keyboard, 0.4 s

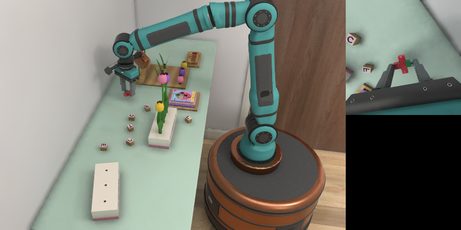R -196 895 1276, 0 100 0, -74 0 67, 49. Base. Camera 949, 0 63 78, 100 0 0

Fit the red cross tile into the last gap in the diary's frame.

> d96 r6 q13 x3
